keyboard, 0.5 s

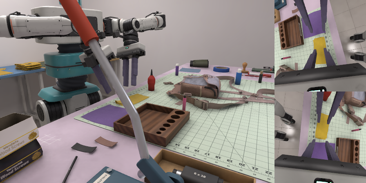R -95 219 738, 37 92 15, 79 -23 -56, 45. L -33 217 824, -2 92 -40, -79 23 57, 32. Base. Camera 291, 0 30 96, 100 0 0

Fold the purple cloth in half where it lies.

R> a23 s105 i6 q2 j9 L> a28 s103 i6 q2 j9 z13
